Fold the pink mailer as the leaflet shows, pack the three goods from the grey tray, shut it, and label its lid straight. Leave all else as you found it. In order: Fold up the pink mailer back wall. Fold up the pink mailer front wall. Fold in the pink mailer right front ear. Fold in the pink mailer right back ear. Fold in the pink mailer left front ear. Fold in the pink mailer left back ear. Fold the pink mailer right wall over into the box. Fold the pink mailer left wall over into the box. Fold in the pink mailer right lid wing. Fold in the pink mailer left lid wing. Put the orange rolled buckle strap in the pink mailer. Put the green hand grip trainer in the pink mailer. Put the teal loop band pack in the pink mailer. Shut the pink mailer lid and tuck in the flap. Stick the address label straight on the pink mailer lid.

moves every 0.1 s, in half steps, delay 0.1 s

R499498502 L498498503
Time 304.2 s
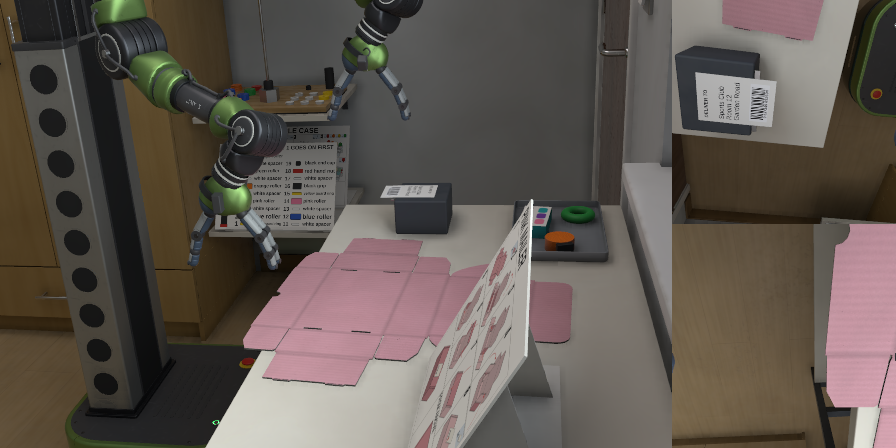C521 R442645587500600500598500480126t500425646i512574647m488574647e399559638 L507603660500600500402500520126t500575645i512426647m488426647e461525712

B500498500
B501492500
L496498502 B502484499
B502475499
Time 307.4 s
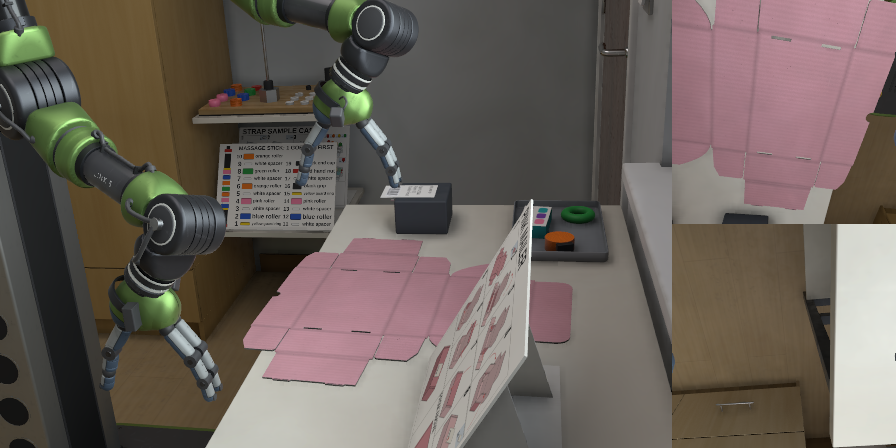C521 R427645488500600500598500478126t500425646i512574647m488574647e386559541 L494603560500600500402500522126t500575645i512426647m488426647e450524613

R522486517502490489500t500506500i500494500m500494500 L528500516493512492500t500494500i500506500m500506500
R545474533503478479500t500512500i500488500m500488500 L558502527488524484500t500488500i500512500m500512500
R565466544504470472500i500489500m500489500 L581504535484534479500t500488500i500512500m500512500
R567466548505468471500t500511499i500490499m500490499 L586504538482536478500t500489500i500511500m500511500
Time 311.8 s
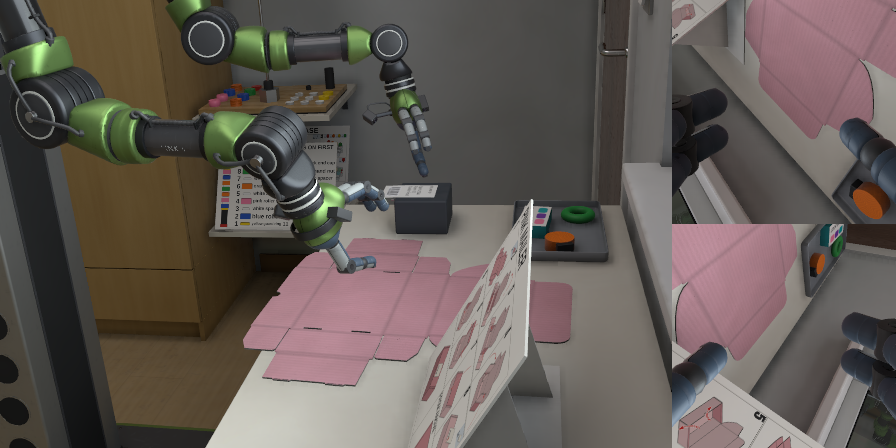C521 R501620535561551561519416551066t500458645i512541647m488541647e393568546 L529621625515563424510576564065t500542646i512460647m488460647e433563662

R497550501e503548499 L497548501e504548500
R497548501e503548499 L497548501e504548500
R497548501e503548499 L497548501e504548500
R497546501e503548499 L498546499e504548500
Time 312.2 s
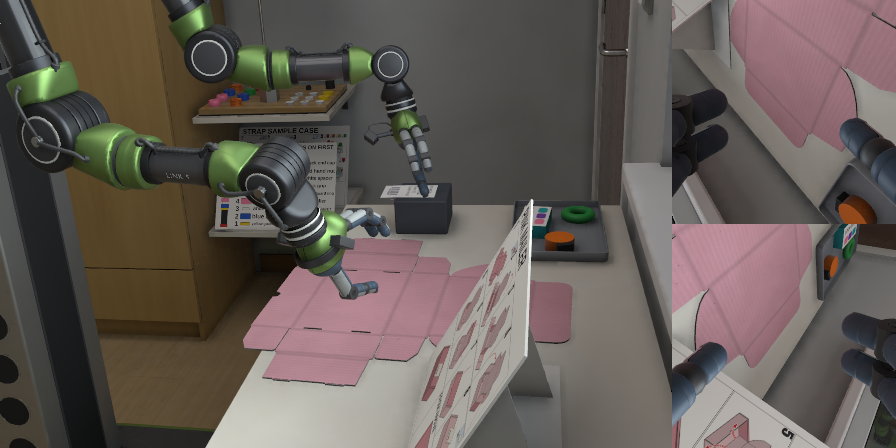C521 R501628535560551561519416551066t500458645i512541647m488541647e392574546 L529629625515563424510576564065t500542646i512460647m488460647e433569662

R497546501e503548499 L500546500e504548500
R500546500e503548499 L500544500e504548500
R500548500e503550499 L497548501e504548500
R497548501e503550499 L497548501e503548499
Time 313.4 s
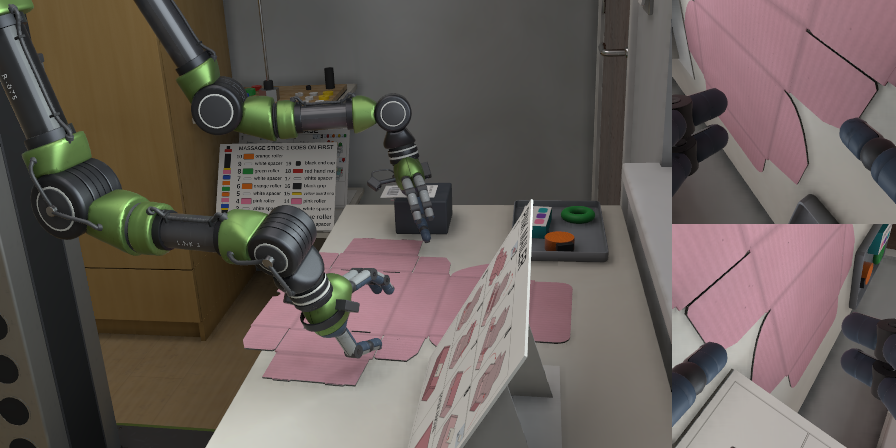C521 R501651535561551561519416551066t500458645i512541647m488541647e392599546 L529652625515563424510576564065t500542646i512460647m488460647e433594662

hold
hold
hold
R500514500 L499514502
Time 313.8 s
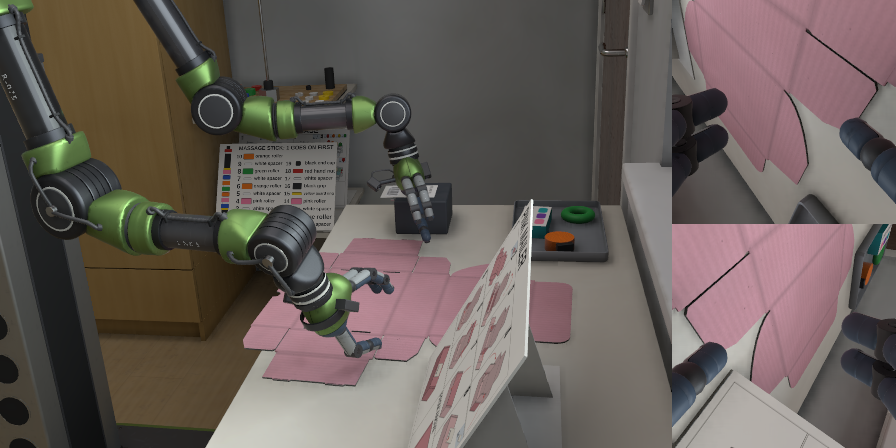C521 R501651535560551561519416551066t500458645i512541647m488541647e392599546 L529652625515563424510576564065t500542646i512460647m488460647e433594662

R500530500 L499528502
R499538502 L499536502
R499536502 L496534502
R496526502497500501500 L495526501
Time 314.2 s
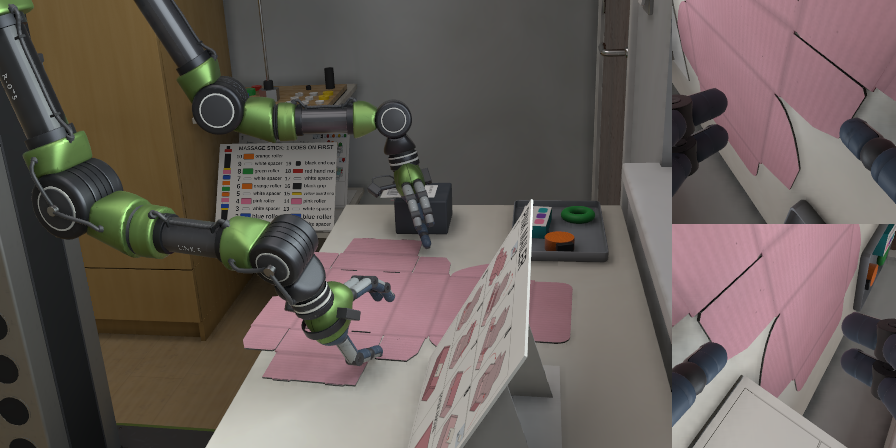C521 R501656535560551561519416551066t500458645i512541647m488541647e393599546 L529657625515563424510576564065t500542646i512460647m488460647e434594662

R495518501 L492518502
R486510504 L486510504
R480506507t500499500 L478506506
R472504509502498501500 L467504509500498500500t500503500
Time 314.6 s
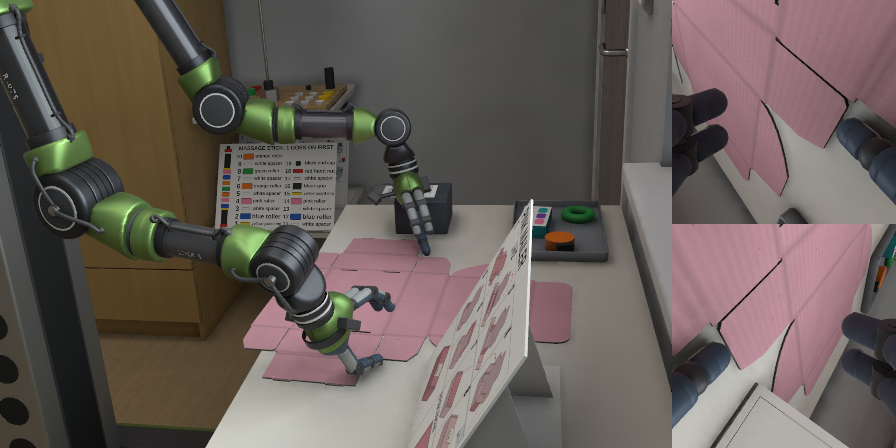C521 R500659535560552560519417552063t500461645i512541647m488541647e392599546 L528659626515563424510576564062t500539645i512460647m488460647e432594662

R467502509t500496500 L456502512500496500500t500505500
R456502512502496501500 L443502515500494500500
R448502514500494500500t500495501 L429502519499494502500t500506500
R442502517500492500500t500494501 L421502521499494502500t500507501
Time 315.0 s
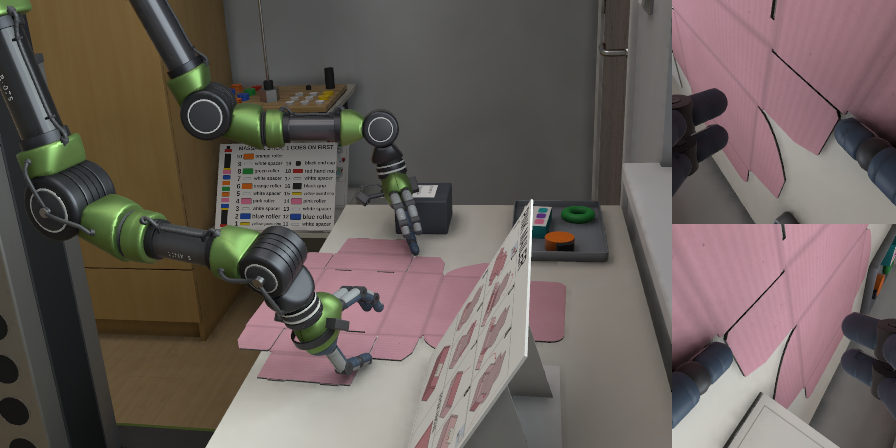C521 R496659537560552561519417552063t500461645i512541647m488541647e389600548 L522660627517563424510576565062t500539645i512460647m488460647e425597663

R443502515500492500500 L419502520499494502500
R451504513502494501500t500493500 L431504516499494502500t500508501
R463504511502496501500t500493500 L447504511
R480502507 L471502506t500508500
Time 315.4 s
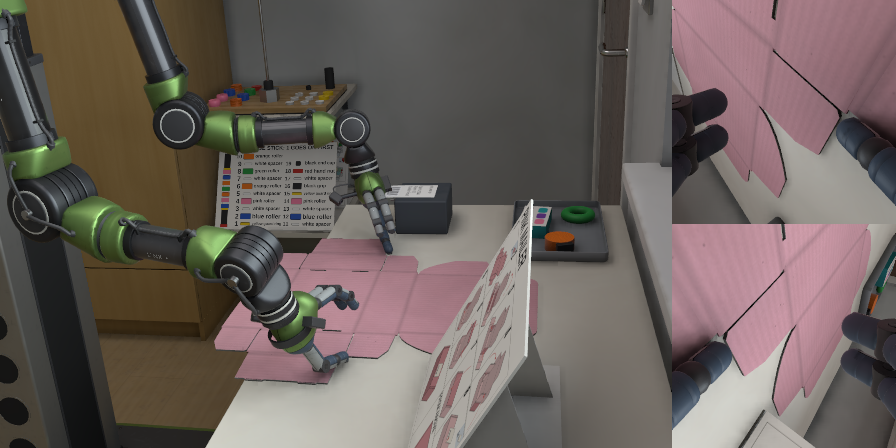C521 R486659539557552564516417553064t500460646i512541647m488541647e380601551 L508659631520563425507576565063t500540646i512460647m488460647e409601664

R491498504t500492500 L486498504t500508500
R500480500 L500480500t500508500
R504462500t500492500 L503464499t500508500
R504464500 L504464500
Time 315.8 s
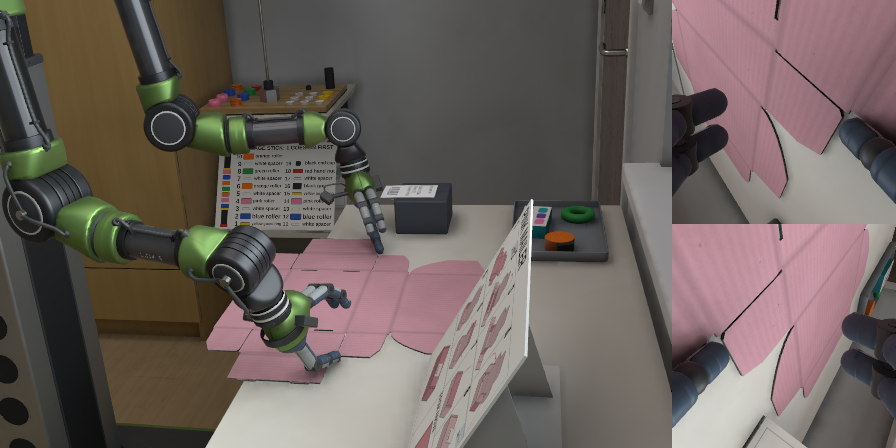C521 R485658540556552564516417553067t500457646i512541647m488541647e379602552 L506658632520563425506576565066t500543646i512460647m488460647e408601664

R502478501t500503500 Lt500497500
Rt500505500 Lt500495500
Rt500505500 Lt500494500
Rt500503500
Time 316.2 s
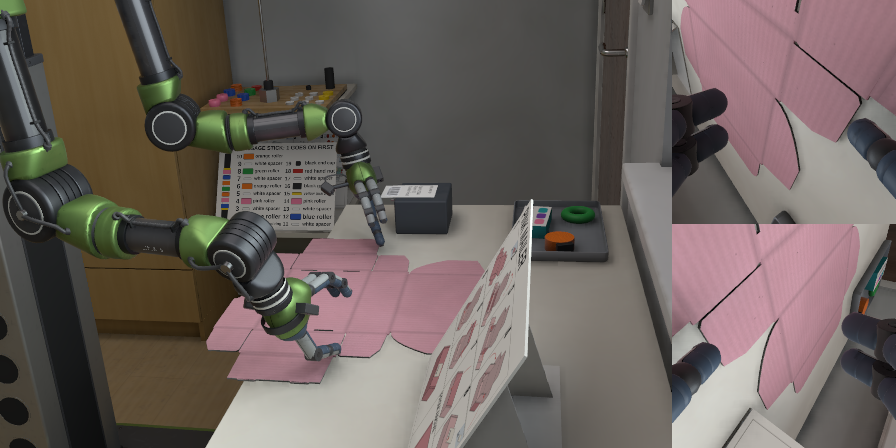C521 R485654540556552564516417553069t500455646i512541647m488541647e380602552 L507654632520563425506576565068t500545646i512460647m488460647e408601664

R498498499t500496500i500505500m500505500 L497498498t500497500i500504500m500504500
R501492494508498498500t500487500i500514500m500514500 L481496489504502500500t500495500i500505500m500505500
R504484489519498495500t500479500i500521500m500521500 L463494481506504501500
R506480485526496494500t500476500i500526500m500526500 L451494474508506502500t500495500i500505500m500505500
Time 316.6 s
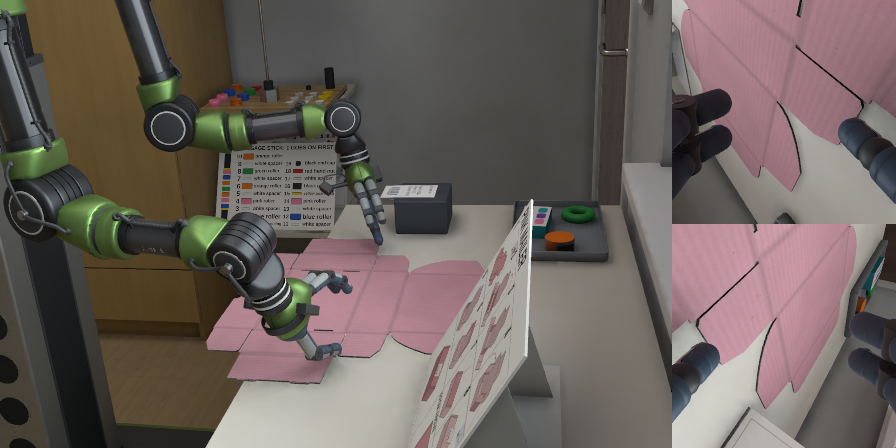C521 R486653539556550566515415551082t500450646i512549647m488549647e380601551 L505654631519564425506575566060t500540646i512463647m488463647e408601664

R505480484527496493500t500479499i500518500m500518500 L449492473508506502500t500495500i500505500m500505500
R506482485527496493500i500510500m500510500 L447492472508506502500t500495500i500505500m500505500
R506482485527498493500i500506499m500506499 L449492473507506500500t500495500i500505500m500505500
R506482485527498493500t500498500 L447492472506508501500t500494500i500505500m500505500
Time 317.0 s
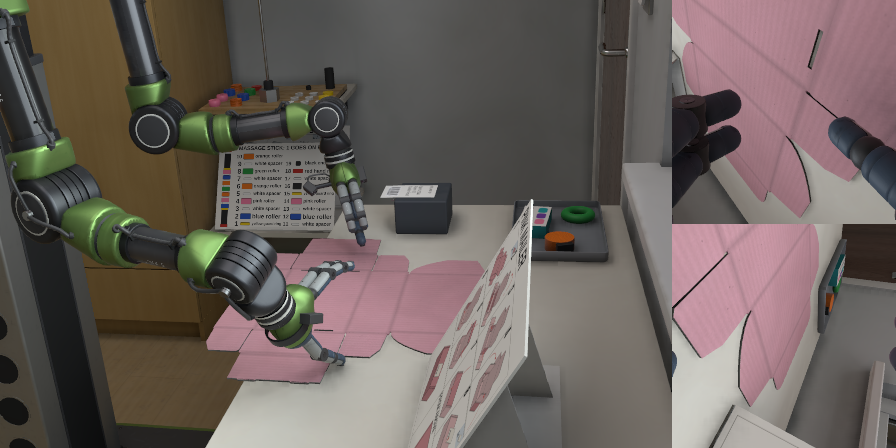C521 R487649537557535575510407536126t500426645i512571647m488571647e384601548 L496653626516568428508572569049t500534646i512468647m488468647e401602663

R506482485527498493500m500503500 L447492472506508501500t500494500i500505500m500505500
R507484483527498493500i500501500m500501500 L447492472508506502500t500494500i500505500m500505500
R507486483527496493500 L447494472508506502500t500494500i500505500m500505500
R507486483527496493500 L449496473508506502500t500494500i500505500m500505500
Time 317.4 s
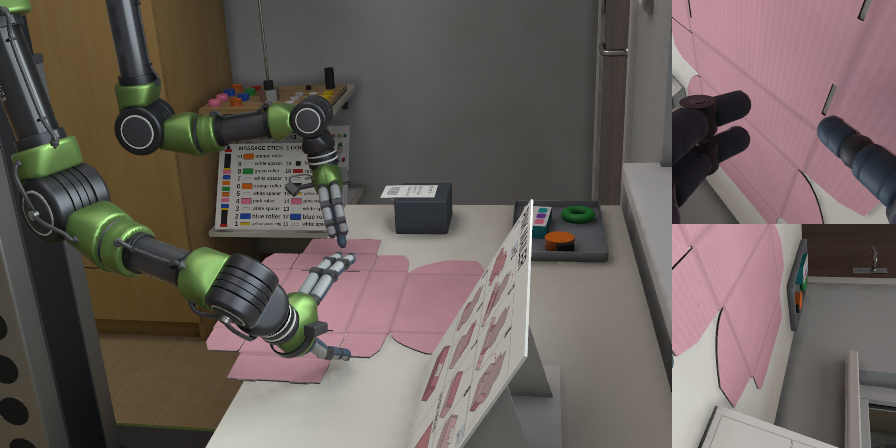C521 R488646534557519580506402519126t500425645i512574646m488574647e389599543 L487652621513571431510568572037t500528646i512473647m488473647e394602664

R506488485527496493500 L449500473506508501500t500494500i500505500m500505500
R506488485527498493500 L449506473506508501500t500494500i500505500m500505500
R506490485525498493500 L449512473506506501500t500494500i500505500m500505500
R505502487522498494500 L451516474506506501500t500494500i500505500m500505500
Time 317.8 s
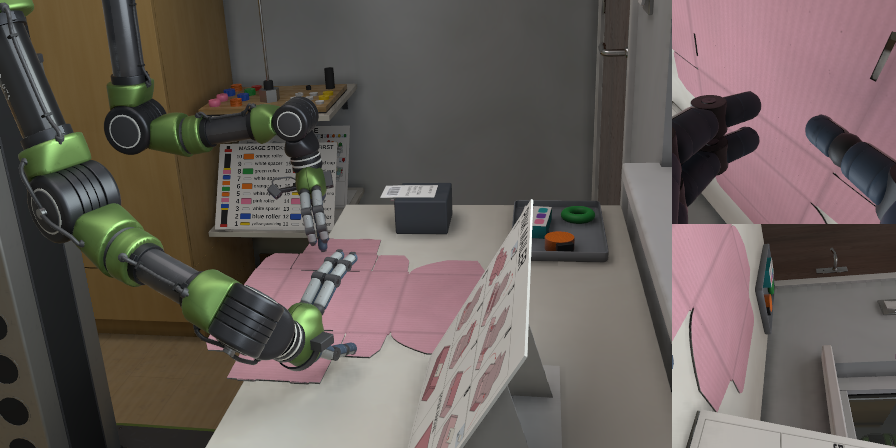C521 R490643531555501583500400501126t500425645i512574646m488574647e396596536 L477652615509575434513565575023t500520646i512480647m488480647e388602667

R503514490518498497500 L451516474506506501500t500494500i500505500m500505500
R503526495511498497500 L451516474508506502500t500494500i500505500m500505500
R501530498505500499500 L449516473508506502500t500494500i500505500m500505500
R499524502 L448516474508506502500t500494500i500506500m500506500
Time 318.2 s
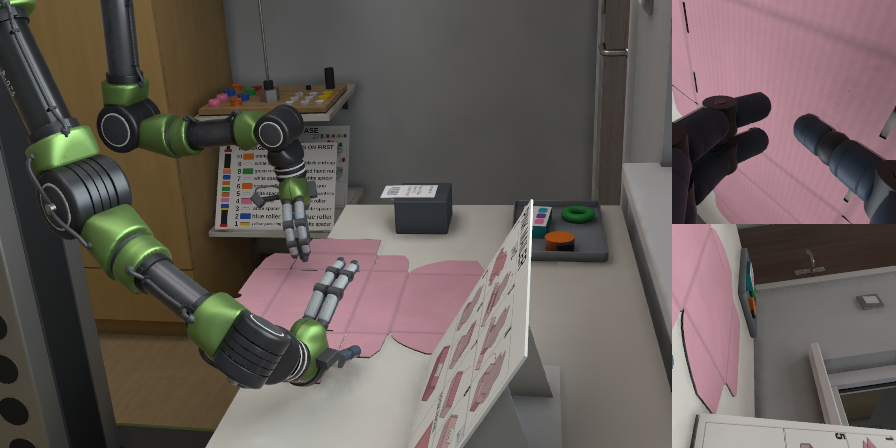C521 R491647529554492583498400492126t500425645i512574646m488574647e402593530 L468655610506578438515561578010t500513646i512485647m488485647e384601669

L450518475506508501500t500494500i500506500m500506500
L451516474506508501500t500494500i500506500m500506500
L452516475506506501500i500506500m500506500
L459514479506504501500i500506500m500506500
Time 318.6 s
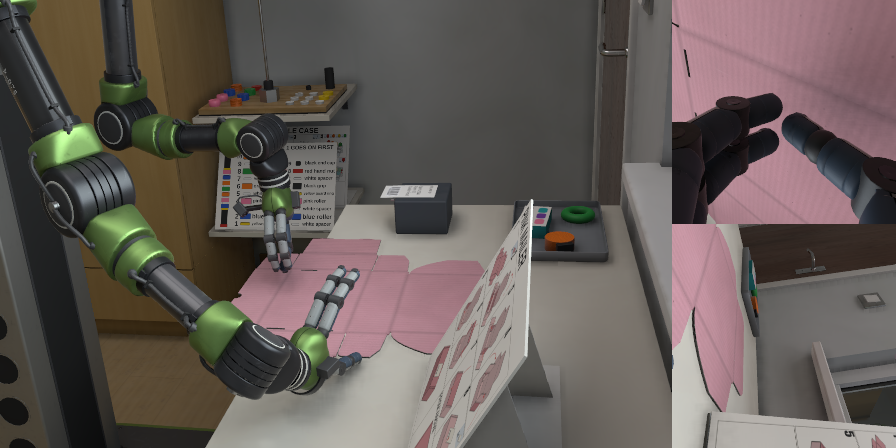C521 R491649529555492583498400492126t500425645i512574646m488574647e402592529 L459659605503581441518558580000t500506646i512492647m488492647e383601672

L468510484504504500500t500494497i500505498m500505498
L482506492t500491495i500507496m500507496
L490502497t500490495i500507496m500507496
Lt500486493i500511495m500511495
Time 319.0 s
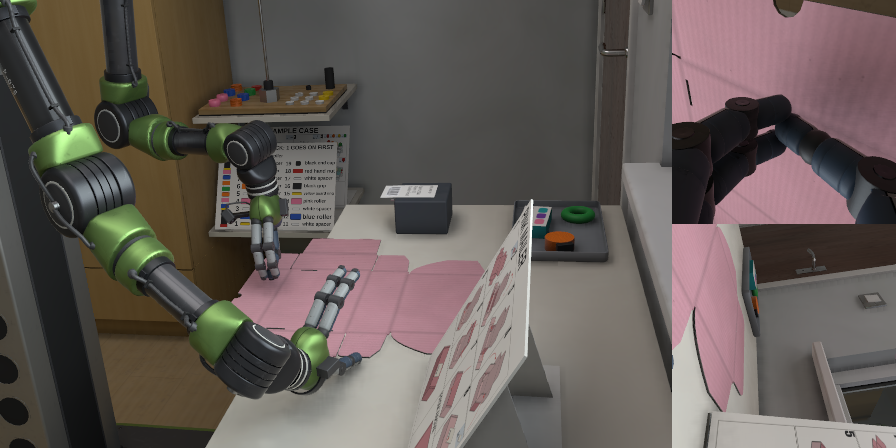C521 R491649529555492583498400492126t500425645i512574646m488574647e402592530 L455660603502582443519556581000t500503644i512496646m488496646e382601674

Lt500492497i500506498m500506498
Lt500499500i500501500m500501500
Lt500501500
Lt500501500i500500499m500500499
Li500501500m500501500
Lt500498499
L499504502i500502500m500502500
R500498500 L499522502
L497538501
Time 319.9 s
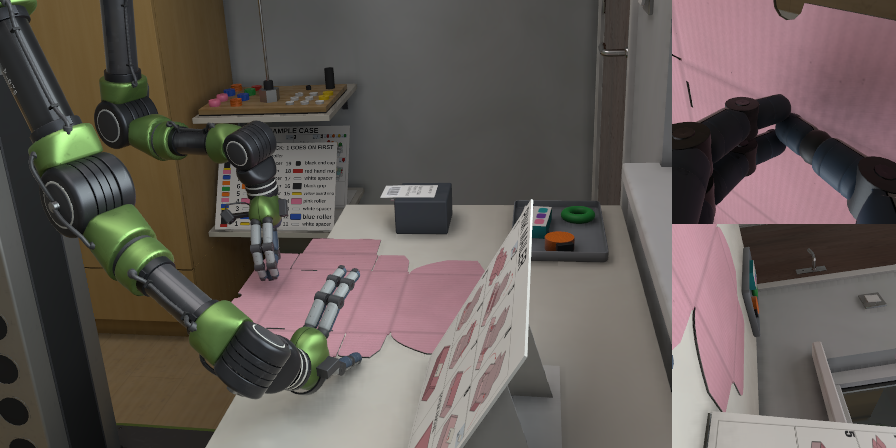C521 R491649529555492583498400492126t500425645i512574646m488574647e402592530 L455660603501582443519556581000t500504645i512495647m488495647e382601674

L498540499i500501499m500501499
L497532501
L499524502
R501498505 L499520502t500490495i500508496m500508496
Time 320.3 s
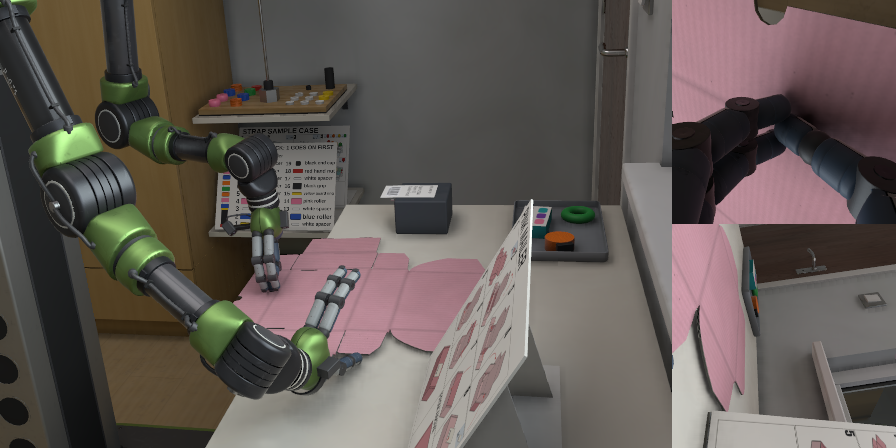C521 R491649529555492583498400492126t500425645i512574646m488574647e403592529 L455667603501582443519556581000t500503644i512495646m488495646e383601673

R511500520503500499500 L499516502t500490495i500509496m500509496
R524500542505500499500 L499512502t500483490i500515493m500515493
R537500563511500497500 Lt500487493i500511495m500511495
R547500578513500498500 Lt500491496i500507497m500508497
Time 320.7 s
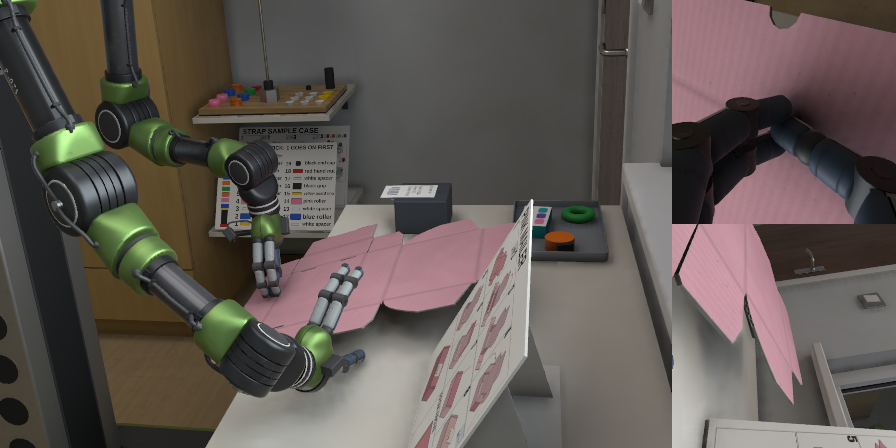C521 R493649532555491583498400490126t500425645i512574646m488574647e404592530 L455670603502582443519556581000t500501643i512496646m488495646e383601673

R551500583513500498500 Lt500496499i500503499m500504499
R547500578511500497500 Lt500497500i500502499m500503499
R535500559 Lt500497499
R523500541 L498500499
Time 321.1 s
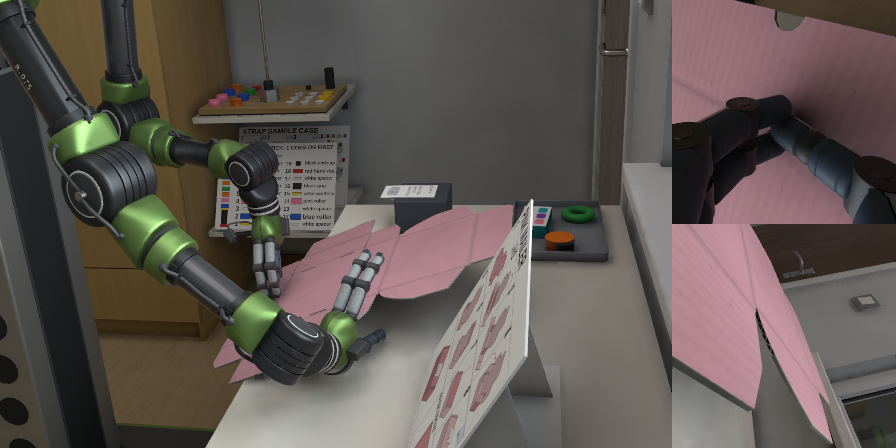C521 R502649546554483582496402483126t500425645i512574646m488574647e411589532 L455670603502582443519556581000t500501644i512495646m488495646e383601673

R510500522 L498494499t500499499i500502499m500502499
L498486499
R499498502 L498480499
L502474497i500504499m500504499
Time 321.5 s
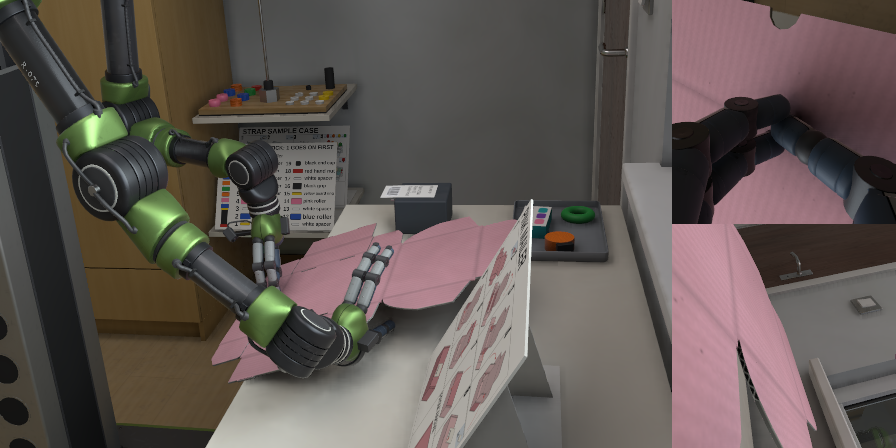C521 R505649551554482582496402481126t500425645i512574646m488574647e414588534 L455669603501582443519556581000t500501644i512495646m488494646e383601673

L514462492501496494500t500497498i500505498m500505498
L525454484501490487500
L531462474500482477500t500496498
L530478469501478470500t500494497i500506497m500506497
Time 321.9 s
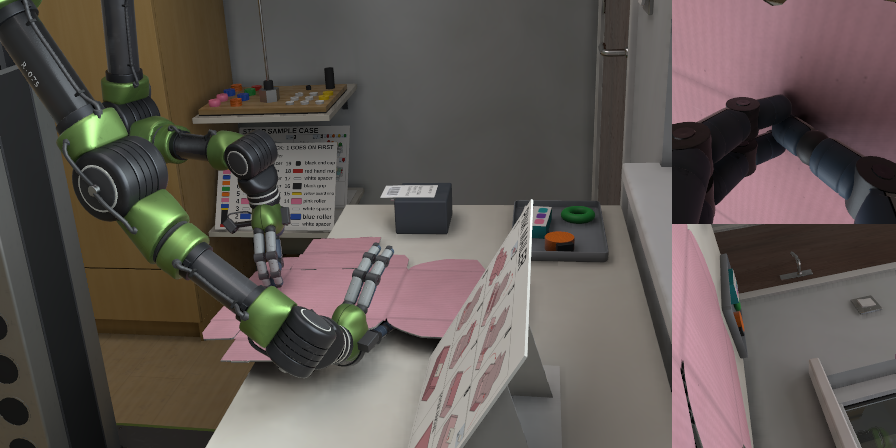C521 R505649551554482582496402481126t500425645i512574646m488574647e413588534 L457663602505582443519555581000t500502644i512496646m488495646e383601673

L529490466501476466500t500493497m500507497
L530494464500474463500t500496498i500504498m500505498
Rt500501500 L528494463500474463500t500500501i500501500m500501500
L528494463500474463500t500501500i500501500
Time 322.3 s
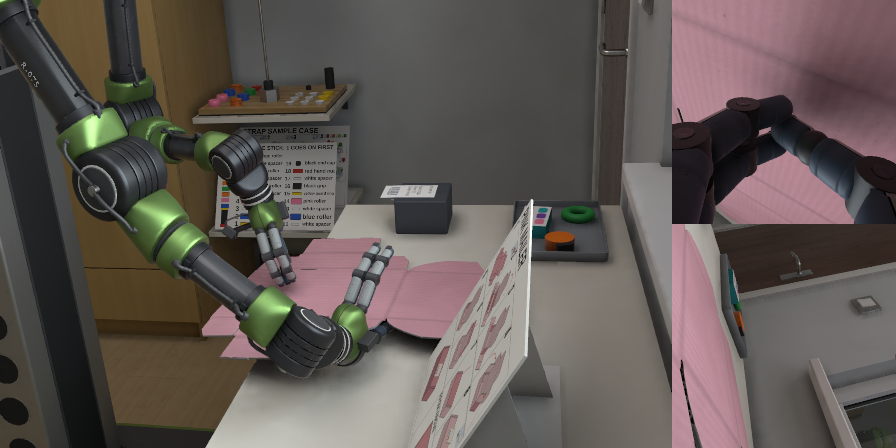C521 R505649551554482582496402481126t500425645i512574646m488574647e413588534 L463660596529579446517551584000t500502644i512496646m488496646e385601674

L528494463500474463500i500501500m500501500
L531494462500474463500t500501500i500500499m500500499
L531496462500476463500m500501500
Rt500499500 L527500465501478466500t500499500
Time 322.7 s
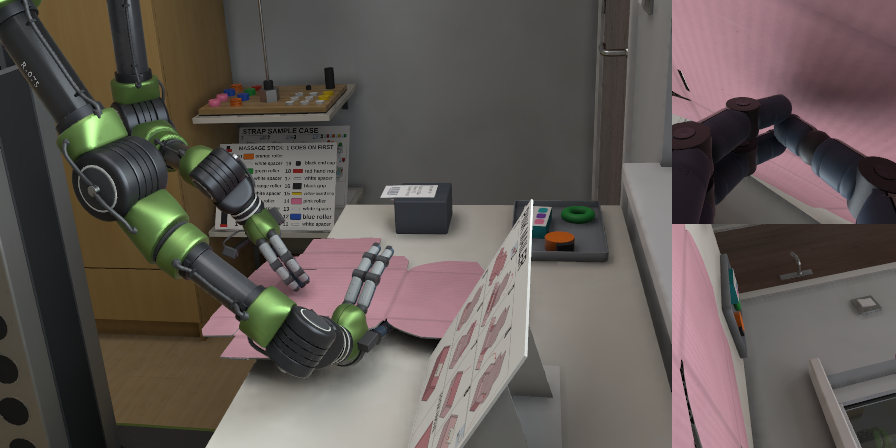C521 R505649551554482582496402481126t500426645i512574646m488574647e413588534 L470659588557568455514546588000t500503644i512495646m488495646e391602670

L518512476501484475500i500501500m500501500
L511524485501490487500
L503530495m500501499
L500532500499498497500
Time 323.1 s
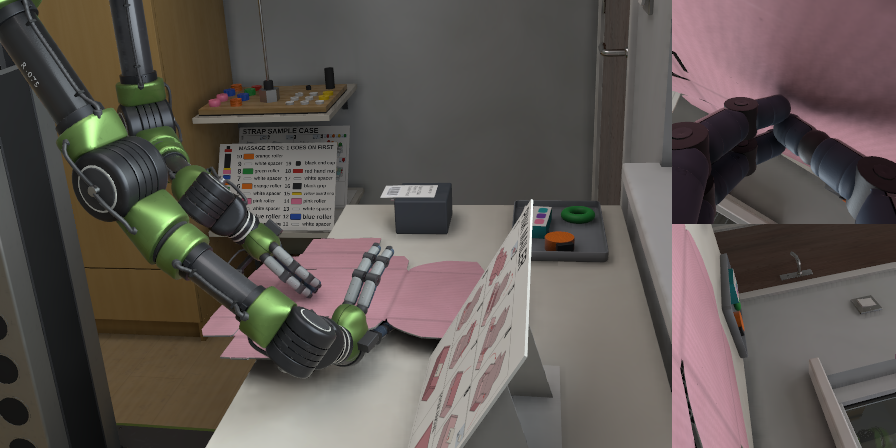C521 R505649551554482582496402481126t500424645i512574646m488574647e413589534 L474662584570559461512544589000t500503644i512495646m488495647e394602665

Rt500500501 L499530502
Rt500501501 L499528502
L498524503501500503500
hold
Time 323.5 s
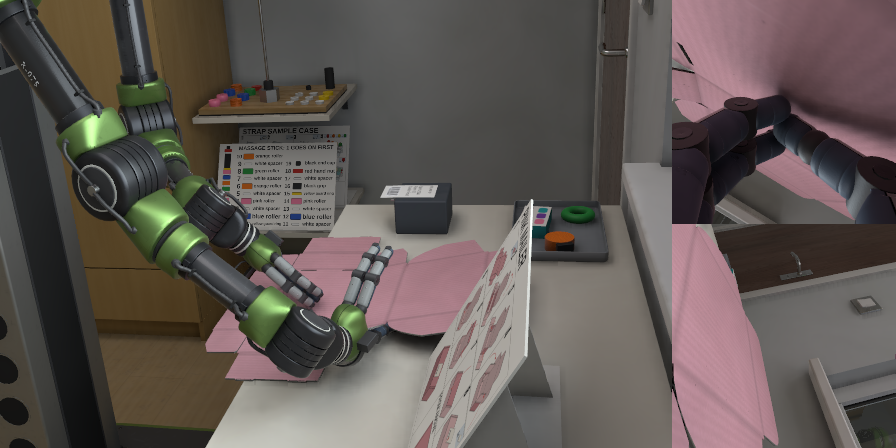C521 R505649551554482582495402482126t500422645i512574646m488574647e413588534 L474665584572558461512545589000t500503644i512495646m488495646e395602664

Rt500504502
Rt500505502
hold
R500494500t500506502
R498484499504502500500
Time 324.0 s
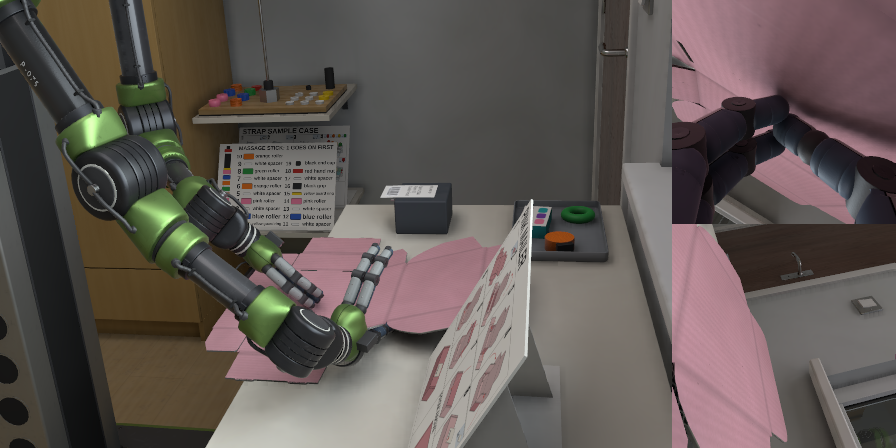C521 R505649551554482582496402482126t500423645i512574646m488574647e414588534 L474665584572558461512545588000t500503644i512494645m488495646e395602664

R498470496507502500500t500506502
R496458495511496502500t500507502
R497450494511486502500
R497448494516478505500t500508503
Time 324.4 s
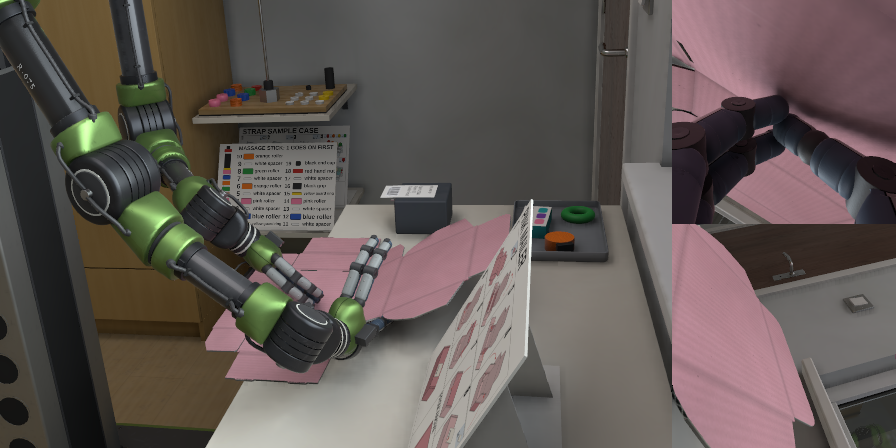C521 R504644550554479582496403478126t500423644i512574646m488574647e411590535 L474665584571558461512546588000t500503644i512494645m488495646e395602664

R494446494518474508500
R491446495517474514500t500508504
R485450503513474517500
R474466506512478519500t500506503 Lt500500499
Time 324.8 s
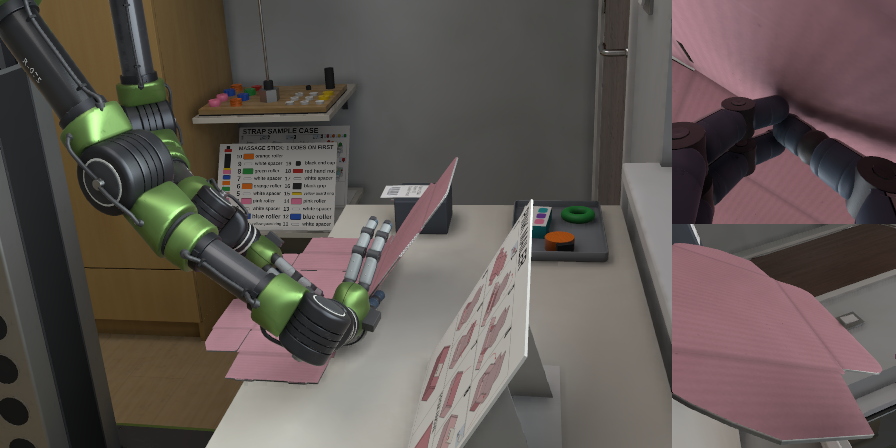C521 R502634549541474587508406468126t500427646i512574646m488574647e418585530 L474665584571558461512546588000t500503644i512494645m488495646e395602664

R467480509512480516500t500504502
R463500511506484513500
R462516513500486512500t500501500 Li500503500
R464524514495488509500t500499499
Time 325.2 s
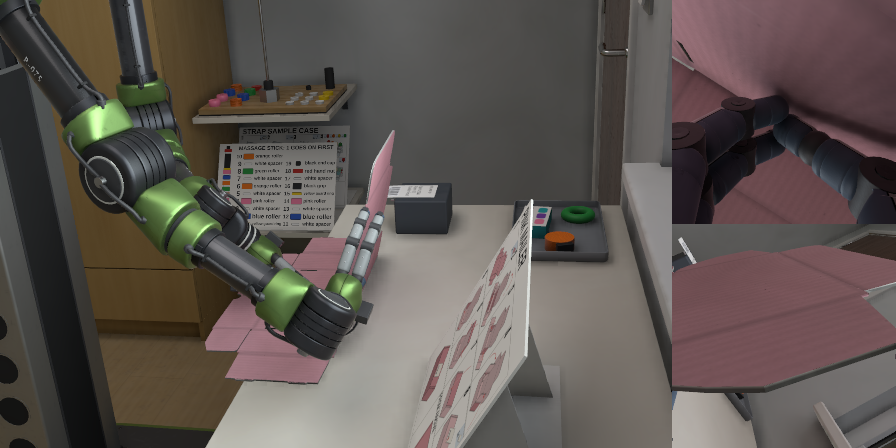C521 R497633551534473590519408466125t500432648i512574647m488574647e417585530 L474665584571558461512546588000t500503643i512494645m488495646e395602664

R464524514494490503500t500496498
R465518517491494499500t500494498
R462514517489496498500t500493497
R461508519487498499500t500492497
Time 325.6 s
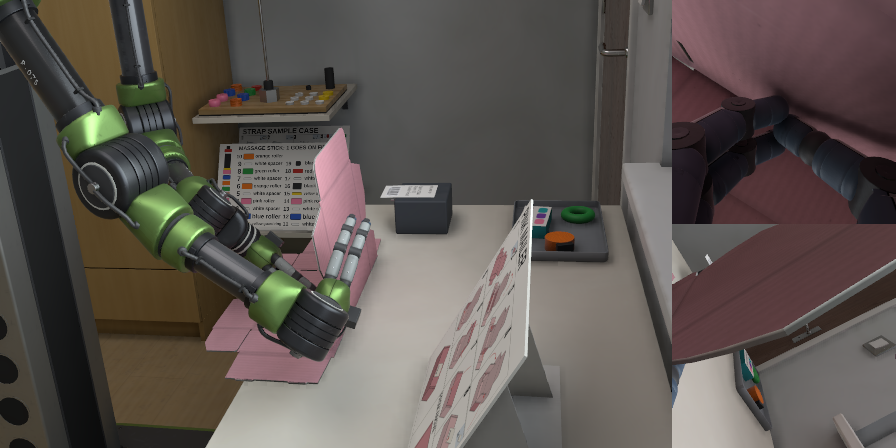C521 R491636553530478593521407470126t500431648i512574647m488574647e415587532 L474665584571558461512546588000t500503643i512494645m488495646e395602664

R461508519484498500500t500492497
R458512520484500500500t500490496
R462514517488500500500t500488495
Rt500486494
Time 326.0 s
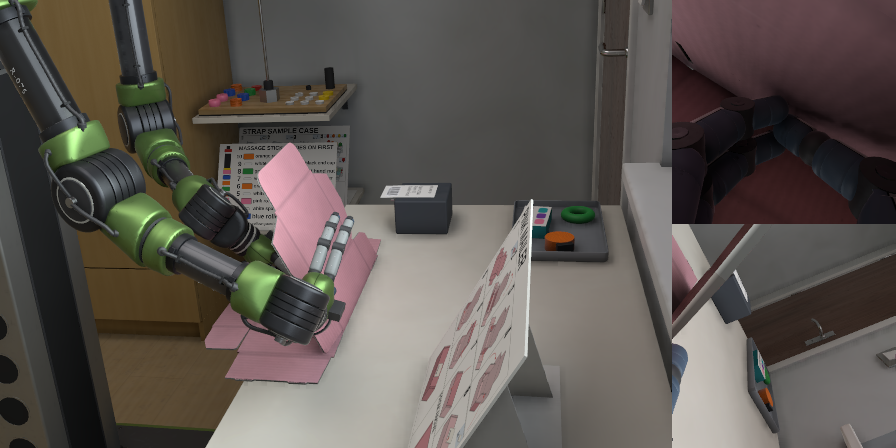C521 R485637556530486594520404480126t500431648i512574647m488574647e404594538 L474665584571558460512546588000t500503643i512494645m488495646e395602664

R490502501501500498500t500489495
R502486492509498489500t500492496
R509472484516496479500
R515460481519496474500t500496498
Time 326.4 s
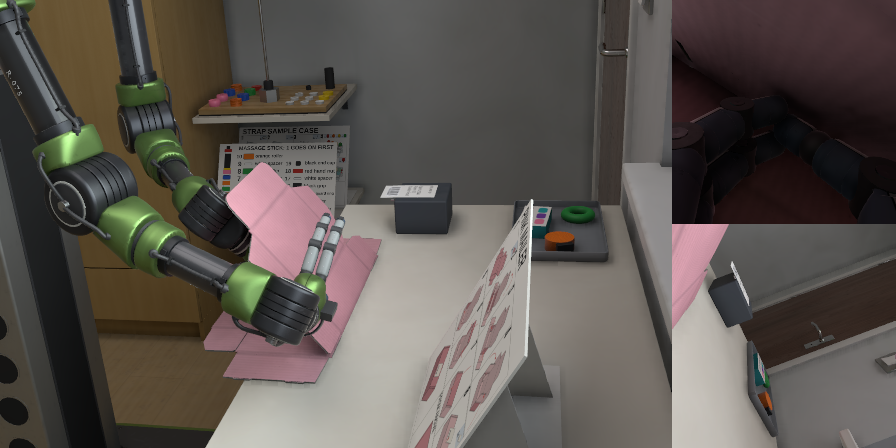C521 R484635556528481594514404476126t500420643i512574647m488574647e402595538 L474665584571558461512546588000t500503643i512494645m488495646e395602664

R519460479520498473500t500499499
R527470481516502477500t500501501
R535484483509504480500t500503501
R540498486503506483500t500504502
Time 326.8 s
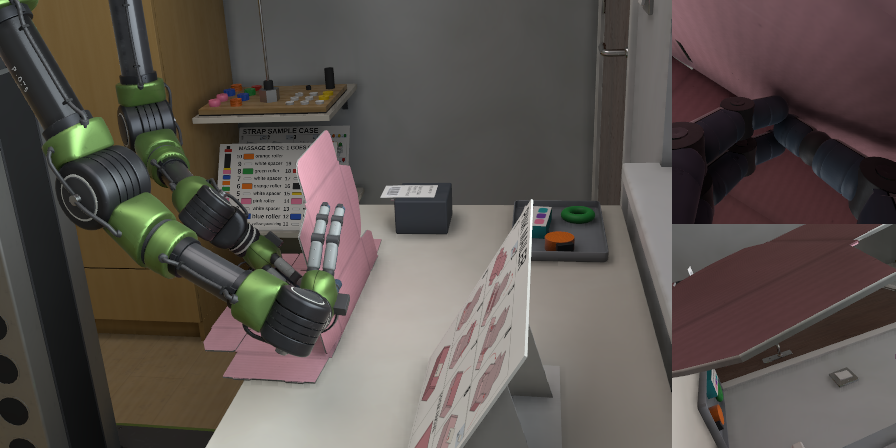C521 R487630553524468592501406467126t500419643i512574647m488574647e407592535 L474665584571558461512546588000t500503643i512494645m488495646e395602664

R541508489498510487500t500504502
R543516493496514495500t500504502
R542522494491520504500
R540528498488524509500t500503501
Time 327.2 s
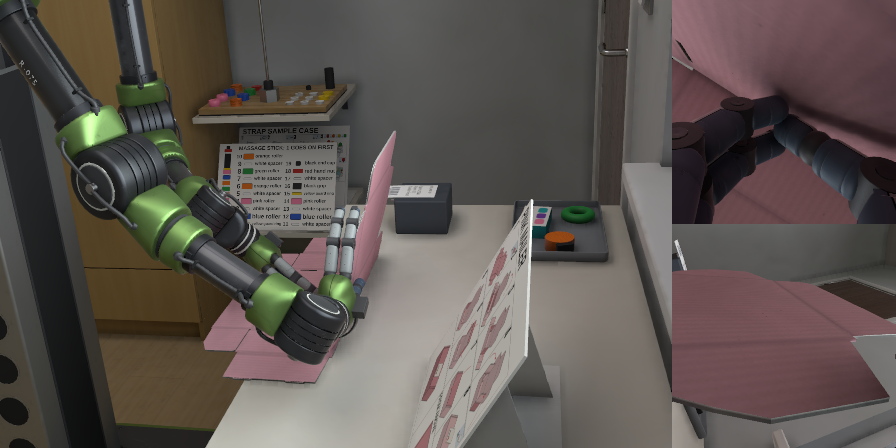C521 R495631551527467590492406468126t500423645i512574647m488574647e414587531 L474665584571558461512545588000t500503643i512494645m488495646e395602664

R534534501487526511500
R528538504488524509500t500501500
R519536495489520507500
R504528454490514506500t500499500
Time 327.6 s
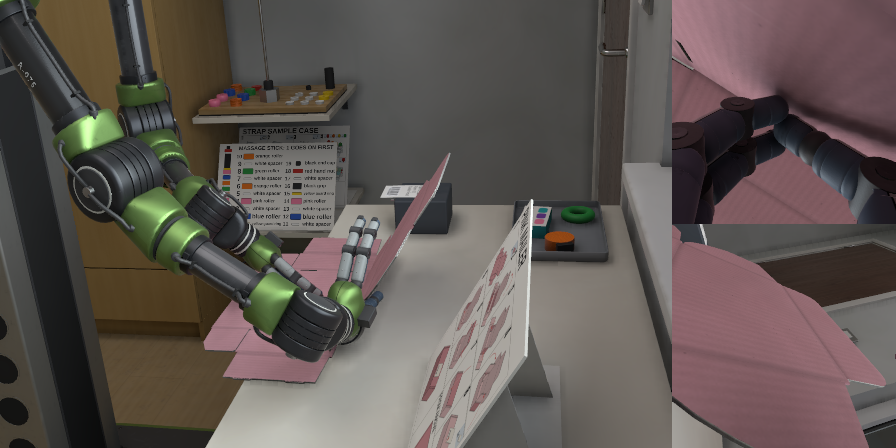C521 R501637551542476587494403476126t500426645i512574647m488574647e412589533 L474665584571558461512546588000t500503644i512494645m488495646e395602664

R487518410491510504500
R474506381492508502500
R460498382490508501500 L499514502
R439490409490506501500 L497498501
